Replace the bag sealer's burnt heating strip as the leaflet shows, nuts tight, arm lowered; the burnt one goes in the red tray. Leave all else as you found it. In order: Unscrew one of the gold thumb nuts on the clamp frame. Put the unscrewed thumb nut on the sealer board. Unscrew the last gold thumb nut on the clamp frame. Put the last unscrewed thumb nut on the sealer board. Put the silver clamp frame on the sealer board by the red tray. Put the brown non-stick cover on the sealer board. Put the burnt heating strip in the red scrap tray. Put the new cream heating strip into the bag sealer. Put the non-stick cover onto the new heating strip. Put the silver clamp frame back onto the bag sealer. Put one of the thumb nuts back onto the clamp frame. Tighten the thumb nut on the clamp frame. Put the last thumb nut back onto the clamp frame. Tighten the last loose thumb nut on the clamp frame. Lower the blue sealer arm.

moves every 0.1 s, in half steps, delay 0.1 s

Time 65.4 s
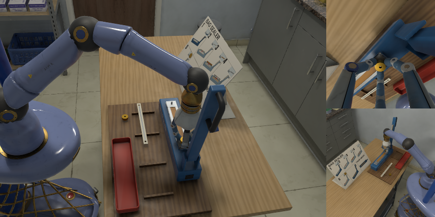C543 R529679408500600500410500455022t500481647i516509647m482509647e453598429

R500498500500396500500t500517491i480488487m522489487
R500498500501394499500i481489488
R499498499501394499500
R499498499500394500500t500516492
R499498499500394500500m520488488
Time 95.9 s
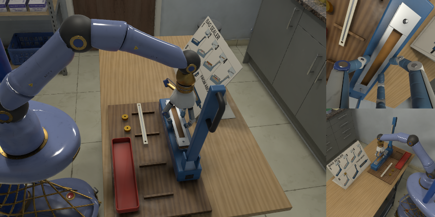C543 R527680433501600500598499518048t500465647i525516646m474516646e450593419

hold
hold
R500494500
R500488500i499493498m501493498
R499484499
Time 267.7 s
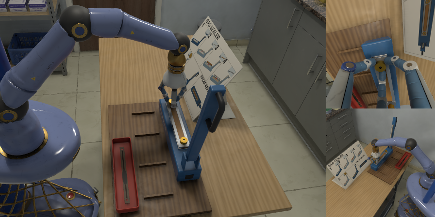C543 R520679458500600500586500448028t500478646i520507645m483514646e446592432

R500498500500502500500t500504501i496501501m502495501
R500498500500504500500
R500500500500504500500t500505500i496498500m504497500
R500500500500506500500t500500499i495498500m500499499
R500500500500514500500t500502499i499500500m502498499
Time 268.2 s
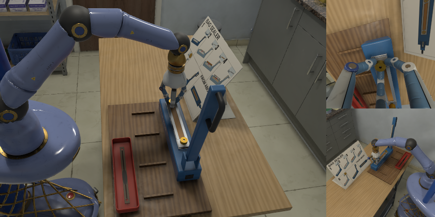C543 R520679458500600500584500446023t500481647i517509647m483510647e446592433

R500500500500526500500t500511495i489494494m513492493
R499500499500550500500t500518492i481490488m522487488
R499500499500566500500t500518491i479489487m522485486
R500498500500548500500i479491488m520484487
Ri477494488m517481487
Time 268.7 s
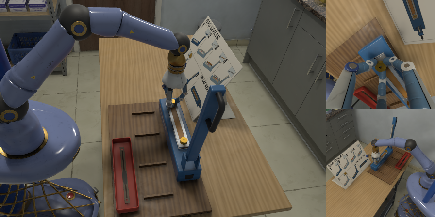C543 R520679458500600500557500418020t500483646i517504646m488513646e446593435

Rt500519491i474495486m518478485
Rt500521489i471494483m521476482
Rt500523488i469493481m523474480
Rt500523487
Ri469494481m522473479
Rm522472480
hold
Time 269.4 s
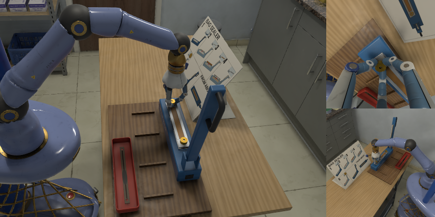C543 R520679458500600500555500416019t500483646i516504646m487514646e446593435

R499496499i468495480m522472479
hold
hold
Rt500512494i484495492m514485491
Rt500501500i500499500m501500500
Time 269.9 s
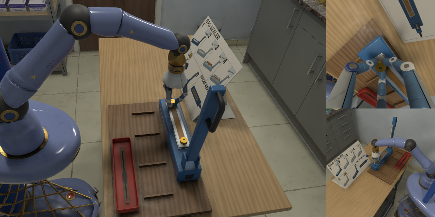C543 R520679458500600500555500416019t500483646i515505646m486513647e446593435

R499496499t500499500i501500500m500501500
Rt500499500i501501500m499501500
Rt500499499i500501499m498500499
Rt500498499i501502499m497500499
Rt500491500i506507500m491502500
Rt500491500i508509500m491501500
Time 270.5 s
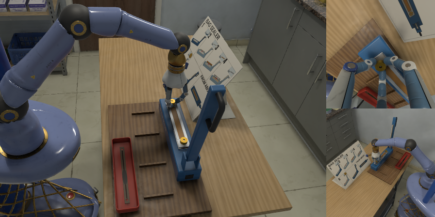C543 R520679458500600500554500416025t500480646i519506646m484514646e446593435

Ri506507500
Rt500498500i502503500
Rm498499500
Ri500500501
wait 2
R500492500
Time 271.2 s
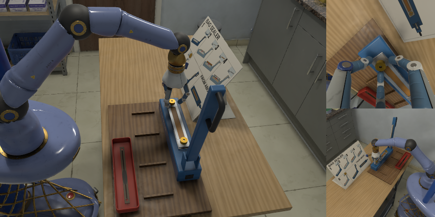C543 R520679458500600500554500416042t500471647i526514647m475514646e446593435

R500480500
R500466497
R496452493500498497500
R485444478496488487500
R472438457490474470500
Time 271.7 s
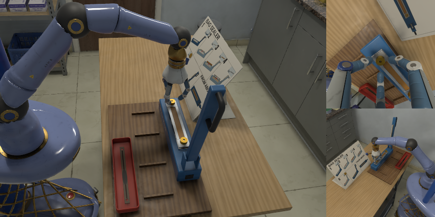C543 R520672457501600500555499416042t500471647i526514647m475514646e443590434

R462436438487464456500
R458434429489460451500
R456434424493458449500
R455436423499458449500
R455438423505458452500
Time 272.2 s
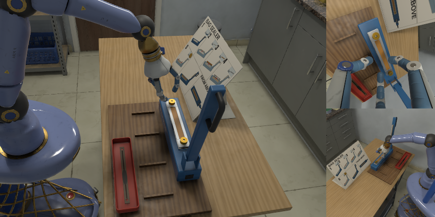C543 R511655441540592499572467439042t500471647i525514647m475514646e412571420

R458438426509460453500
R463438426513462455500e391506408
R469442423518464456500
R477450423523464461500
R487454415532472473500
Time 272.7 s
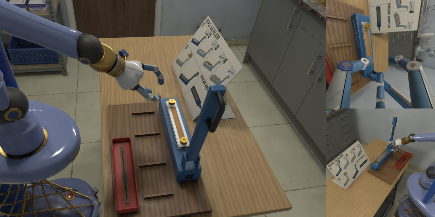C543 R501637421572563528569440460042t500471647i525514647m475514646e380570394

R496456407544480484500
R510458401554488496500
R520464399558496506500
R527468401557500510500
R529468400557502510500
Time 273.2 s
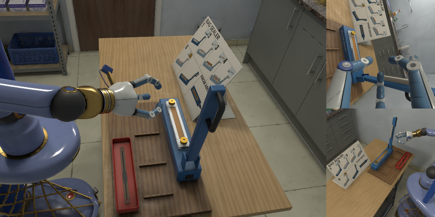C543 R502624397572534561569451446042t500471647i525514647m475514646e376590356

R531468402557502510500
R531470402557500510500
R531470402557500510500
R534472405554502510500
R540478422545502508500
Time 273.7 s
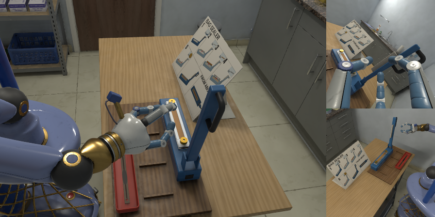C543 R510615370569505572572493431042t500471647i525514647m475514646e386605341

R549482441533502504500
R557490461517502503500
R560494475
R552496486
R538496492
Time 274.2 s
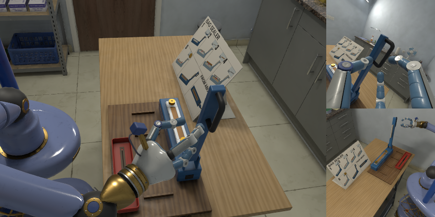C543 R523612355569491572572515432042t500471647i525514647m475514646e402615336

R520496497
hold
hold
hold
R500500500
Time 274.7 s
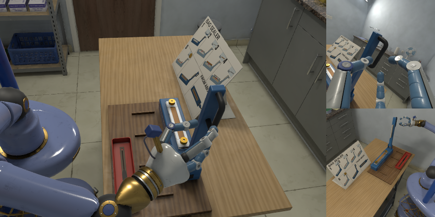C543 R528611354570490571572514432042t500471647i525514647m475514646e407616336

hold
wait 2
R506498506
R514498514
R523498522
R526498528
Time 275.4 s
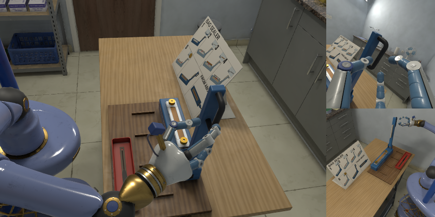C543 R530611355570491571571514432042t500471647i525514647m475514646e408616336

R527498529
R527498529
R524498524
R517498517
R509498508
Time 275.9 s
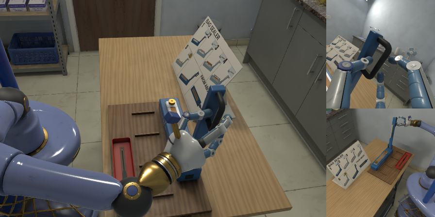C543 R537611363570491571572514432042t500471647i525514647m475514646e414616338

hold
hold
Rt500503500i497499500m502499500
Rt500508500i492496500m507496500
Rt500512500i489494500m510494500
Rt500512500i489493500m510494500
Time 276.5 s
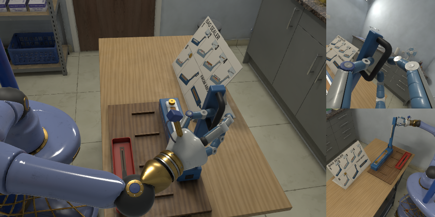C543 R538611363570490571571514431033t500476647i521512647m478512647e415616338

Rt500506500i497498499m506497500
Rt500503498i495497497m505498498
Rt500507496i491495494m508495495
Rt500511493i485492491m513492491
R499500501t500511494
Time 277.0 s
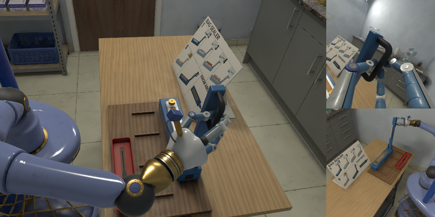C543 R538611364570491571571514431012t500484646i510507644m489507644e415616338

R496496510496500499500t500512495i490492494m510493494
R493490524489498497500
R489484543480496495500
R487482560474494495500t500505498i493495496m508495496
R484482574469494495500i492494496e489446528
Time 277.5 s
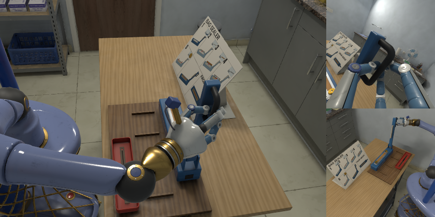C543 R537609370569496573573505432000t500492643i505504642m493504642e414613340

R482484585465492494500t500506498e488440536
R480490589462492494500t500506497m509495495
R480496589463492495500t500507497i491494495
R480502589462492496500
R480508589462492496500
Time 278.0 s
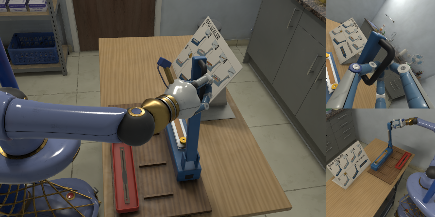C543 R533607393564517575577480439000t500492644i505504643m493504643e411599348

R482516588462492496500t500507496i490493494m510494494
R483522587462492496500t500508496
R482528585460492498500
R482532582460492498500
R482538580462494499500t500507496i491494494m510495495
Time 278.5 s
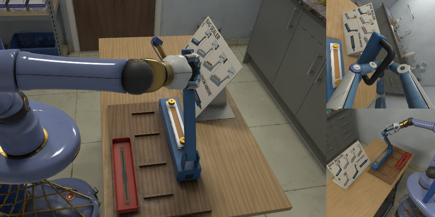C543 R529613416560541569579458456000t500492644i505504643m493504643e410586362

R483544578462494499500t500507497i492494495m509495496e497456578
R484550574462494499500t500506497i493495495m508496496
R483554570462496499500t500505497i493495496m507496496
R484560565462496499500t500504498i495496497m505497497
R485564561459496499500t500502499i497497499m503498499
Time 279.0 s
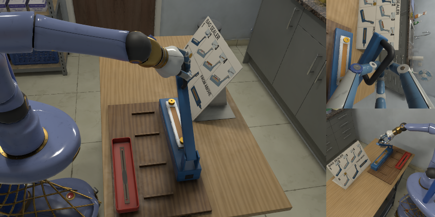C543 R525627436558561554580445477000t500492645i505504644m493504644e410575381

R487568554460498501500i498498499m502499499
R485570550460498501500t500501500i499498500m501499500
R487574545460498501500i500498500m500499500
R488574538460498501500t500500501i500498500m500499500e529502545
R489570531465498499500i500498500m500499500e537510522
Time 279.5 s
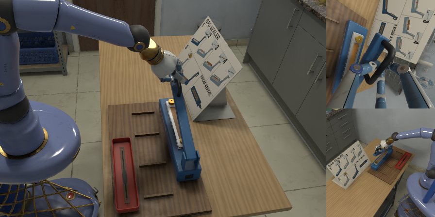C543 R523647449556577530581441500002t500491645i506506646m492506645e415572400

R491564524469498501500m500499500e547518501
R492550517476500502500e548520485
R495534511482500499500t500499500i502498500m500498500e542520482
R493524507487500499500t500498500e532518484
R494518506492500500500m500498500e522514488
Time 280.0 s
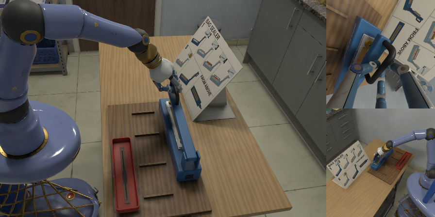C543 R522662453556582512581443515005t500490646i507508647m491507647e427577400

R496508504496500499500t500498501i503498500m498498500e511508494
Ri503497500
Rt500499500i504497499
Ri503496499m499497499
Rt500498500i504497500m497498499
Rt500492500i509500500m492501499
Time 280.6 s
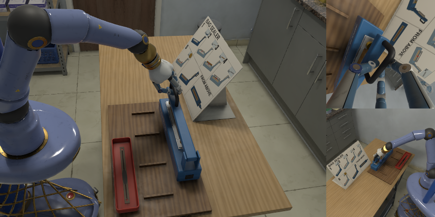C543 R522663454556582510580443516010t500488647i511508647m490508647e430579398

Rt500487500i515504499m486504499
Rt500489500i516505499m485505499
Ri512505499m488505499
Ri503503500m497503500
Ri496501501m503501501
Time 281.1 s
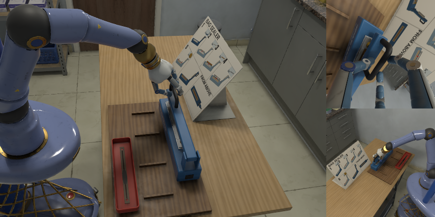C543 R521663454556582510580443516040t500475647i527512646m474512646e430579398

R494492497
R489482497e488496489
R484472496e486496483
R483466495e477490486
R480456495i499500500e467486493
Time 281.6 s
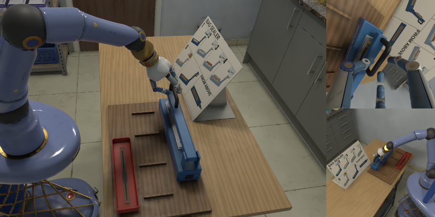C543 R519660453556582510580443516037t500474647i523513647m477513647e428578396

R479450496e463484498
R476440496e460484498
R477436495
R482448496
R490466499
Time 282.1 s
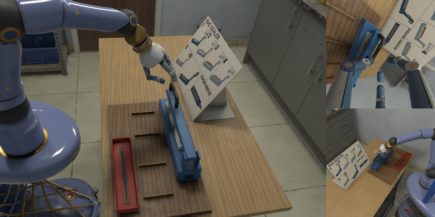C543 R513645452557582510580443516036t500474647i523513647m477513647e417573395

R496484499
hold
hold
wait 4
R500502500
hold
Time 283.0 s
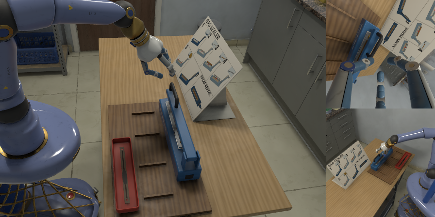C543 R511641452556582510580443516036t500474647i522513647m477513647e415573394

hold
hold
hold
hold
hold
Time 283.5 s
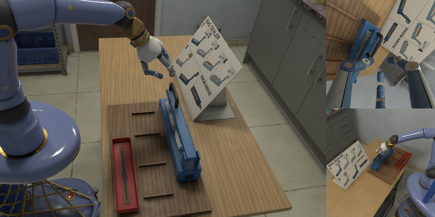C543 R511641452556582510580443516036t500474647i522513647m477513647e415573395

hold
hold
hold
hold
hold
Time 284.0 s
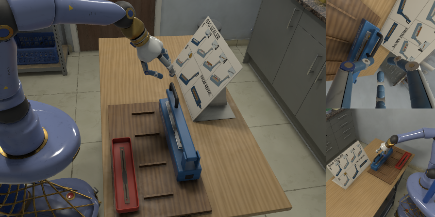C543 R511641452556582510580443516036t500474647i522513647m477513647e415573395

done
